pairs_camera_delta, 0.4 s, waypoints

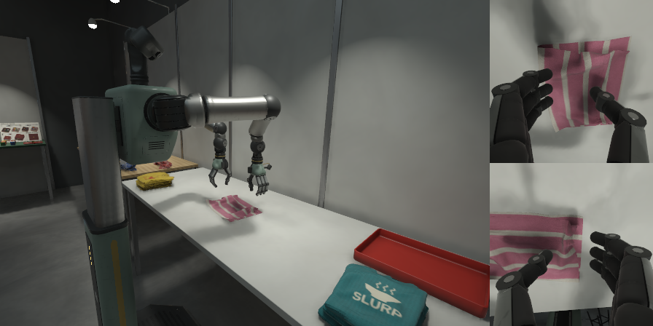R 60 143 1239, -2 98 20, 63 17 -76, 53, tips 0 -36 145, 23 35 146, 0 34 147, -23 35 147. L -140 115 1354, -1 98 22, 92 -7 39, 53, tips 0 36 145, 23 -34 147, 0 -35 147, -23 -34 147. Base. Camera 533, 1 -98 -22

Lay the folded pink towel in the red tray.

R: position x=-16 y=+2 z=+35 rotation rx=+0.0 ry=+1.6 rz=+0.2 grip=+1 thumb thumb_x=+0 thumb_y=+0 thumb_z=+0 index index_x=+0 index_y=+0 index_z=+0 middle middle_x=+0 middle_y=+0 middle_z=+0 ring ring_x=+0 ring_y=+0 ring_z=+0 | L: position x=-3 y=+17 z=-30 rotation rx=+0.2 ry=-25.3 rz=-5.5 grip=+1 thumb thumb_x=+0 thumb_y=+0 thumb_z=+0 index index_x=+0 index_y=+0 index_z=+0 middle middle_x=+0 middle_y=+1 middle_z=-1 ring ring_x=+0 ring_y=+0 ring_z=+0 | base forward=+0 left=+0 turn_left=+0.0
